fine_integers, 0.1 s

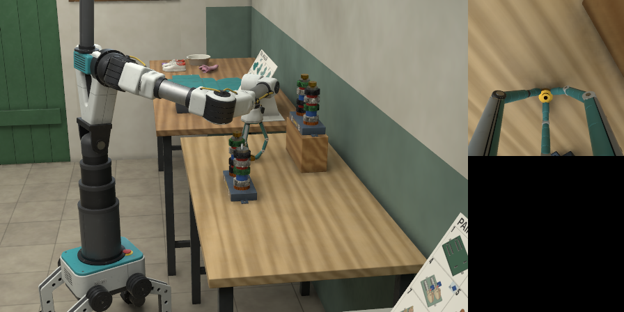R 527 -316 14, 0 0 -100, -5 -100 0, 24, tips 0 -18 198, 16 9 198, -16 9 199. Base. Camera -896 -2324 917, 52 78 -34, 83 -55 0
52698,-31589,1380,31389,-809,-27,2366,0,-1822,19799,1563,864,19847,-1637,885,19886,0,0,0

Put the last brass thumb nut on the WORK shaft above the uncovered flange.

52685,-31494,2436,31388,-807,-26,902,0,-928,19541,214,193,19367,-215,89,19375,-3,7,-3
